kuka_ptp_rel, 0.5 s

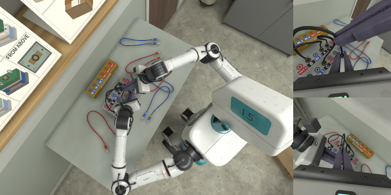R joints 106 -4 -75 71 -94 70 23, 508 216 276, 35 54 -76, 84 -55 0, 5. L joints 74 72 -57 120 -85 63 28, 491 198 184, 48 -52 -70, -44 -84 32, 13. Torso joints 324. Base. Camera 255 284 1085, 17 -15 -97, -66 -75 0

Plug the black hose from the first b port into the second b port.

R: PTP_REL {A1 0.10, A2 0.04, A3 0.07, A4 0.03, A5 0.08, A6 0.10, A7 0.01}
R: GRIP(21.7)
L: GRIP(0.3)
